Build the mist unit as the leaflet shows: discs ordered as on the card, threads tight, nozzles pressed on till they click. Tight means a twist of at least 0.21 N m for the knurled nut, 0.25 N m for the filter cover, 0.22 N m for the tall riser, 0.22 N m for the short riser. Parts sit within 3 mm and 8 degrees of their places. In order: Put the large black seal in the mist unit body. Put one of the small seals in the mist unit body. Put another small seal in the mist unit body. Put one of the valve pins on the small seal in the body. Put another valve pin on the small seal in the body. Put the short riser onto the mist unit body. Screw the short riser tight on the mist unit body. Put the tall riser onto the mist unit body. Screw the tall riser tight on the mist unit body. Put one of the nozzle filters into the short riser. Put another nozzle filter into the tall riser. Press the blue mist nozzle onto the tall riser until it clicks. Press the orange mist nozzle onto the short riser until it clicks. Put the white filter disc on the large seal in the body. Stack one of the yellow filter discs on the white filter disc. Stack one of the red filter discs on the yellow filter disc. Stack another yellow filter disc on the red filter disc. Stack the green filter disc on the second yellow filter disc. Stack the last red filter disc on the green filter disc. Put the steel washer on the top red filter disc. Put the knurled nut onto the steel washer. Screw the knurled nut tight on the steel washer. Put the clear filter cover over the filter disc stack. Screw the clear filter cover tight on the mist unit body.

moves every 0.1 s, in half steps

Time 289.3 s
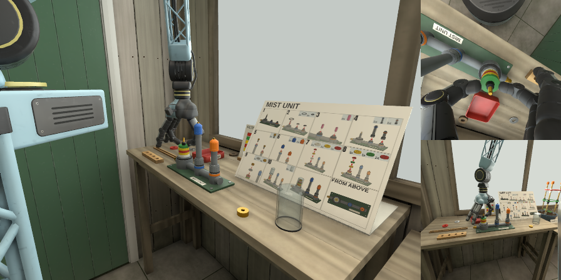C514 R473555460498600500411498547033t500469658i530596676m500526661r470609670e470384406

Rt500497500i500510494m500505500r500506495
Rt500494500i500517490m500508500r500509493
Rt500496500i500520488r500513490
Ri500518488r500511491
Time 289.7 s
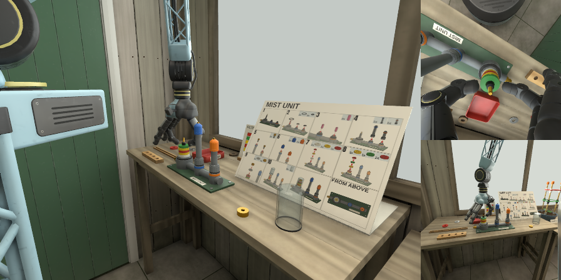C514 R473555460498600500411498547045t500465658i530614665m500533661r470619662e470384406

Ri500512491r500507494
Ri500507494r500503497
Rr500505496
R500498500i500502498
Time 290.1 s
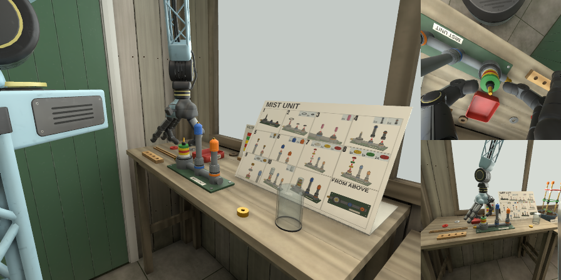C514 R473555460498600500411498547046t500464658i530623658m500534661r470623659e470384406

R500488500r500503497
R499472502i500501499
R499450504500502500500
R497438512500504500500
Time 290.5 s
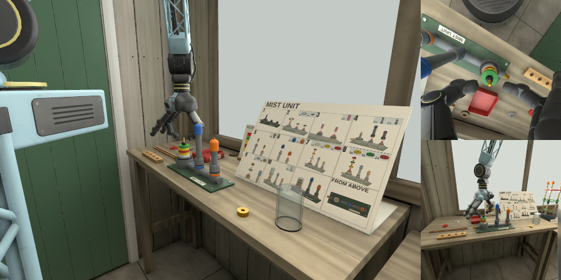C514 R473547461499600501412498547046t500464658i530624657m500534661r470624657e468380402

R486456546500506500500
R476488583500510500500
R468518605500512500500
R468530607500512500500
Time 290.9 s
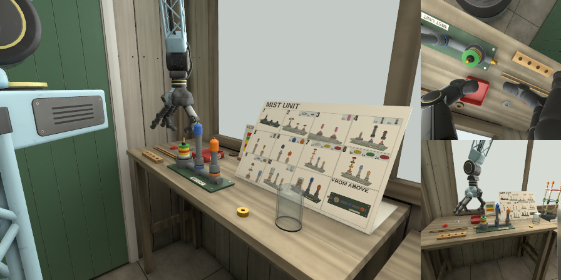C514 R467545479498600501416498554046t500464658i530625657m500534661r470624657e464382408

R468534607500512500500
R467536609500512500500
R466538607502512501500
R468536607502512499500
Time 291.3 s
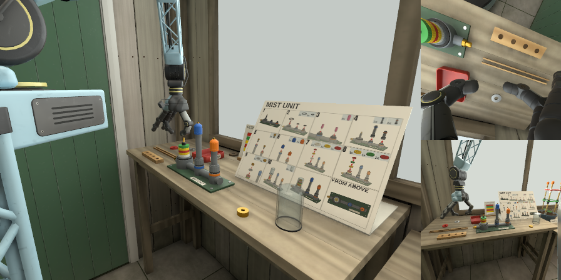C514 R460553502498600500421498562046t500464658i530625657m500534661r470624657e462394425

R470536608502512499500
R468536605502510499500e482564568
R470534598502510499500
R474530590502508499500
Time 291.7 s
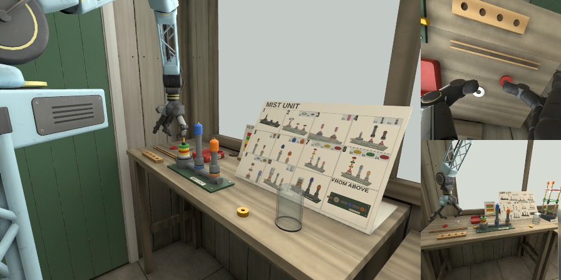C514 R453560524498600500426499568046t500464658i530625657m500534661r470624657e457408441

R477528581502506499500
R481526565502504499500
R487530542502502501500
R494534523
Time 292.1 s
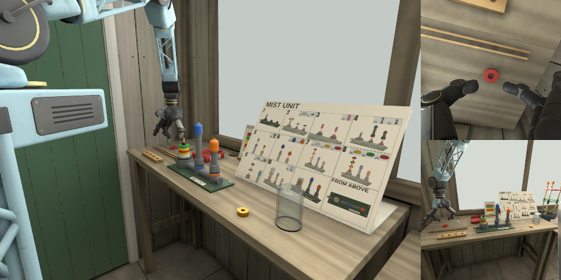C514 R450567537498600500428498570046t500464658i530625657m500534661r470624657e454420450

R497530510
R499520504
R500510500
hold
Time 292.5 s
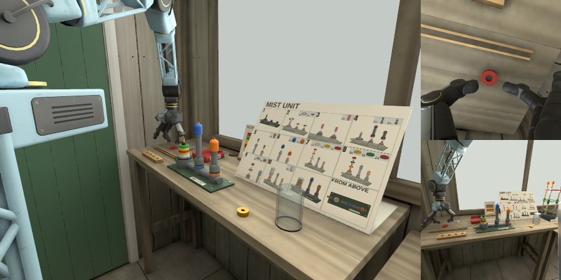C514 R450571538498600501428498570046t500464658i530625657m500534661r470624657e453424452

hold
hold
hold
R501514498
R501528496
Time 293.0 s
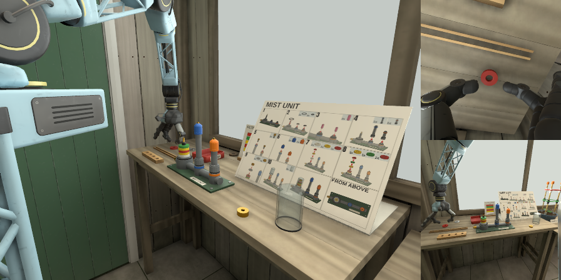C514 R450571537498600501428498570046t500464658i530625657m500534661r470624657e454424452

R501534496
R502530499
R502522499
R500516500
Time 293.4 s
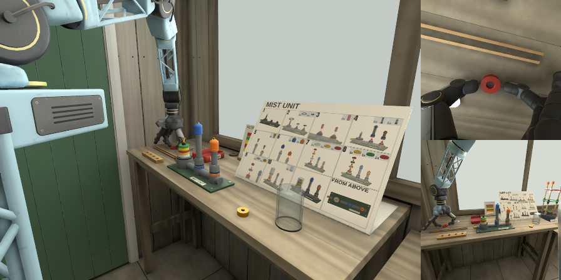C514 R450578537498600501428498570046t500464658i530625657m500534661r470624657e454428454

R500506500
Rm500499499
Rt500502499i500498502m500496498r500498502
Rt500504499i500493506m500493498r500493506
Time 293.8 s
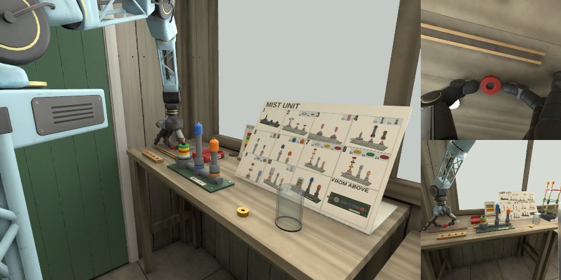C514 R450579537499600501428498570043t500465657i530624658m500532659r470624658e454429454

Rt500500501i500501500m500499500r500501500
R500494500t500503501i500502498m500498501
R500488500t500506501m500501501
R500488500
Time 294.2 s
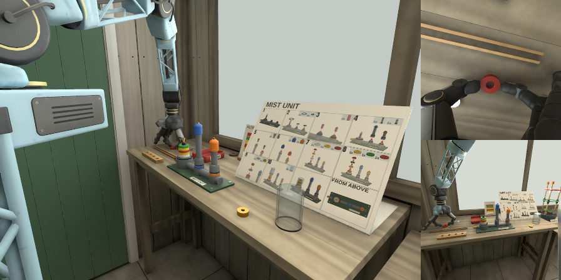C514 R450577537498600501428498570037t500469658i530624657m500530660r470624657e454428454

Rt500505500
Rt500504500
hold
Rt500503500
hold
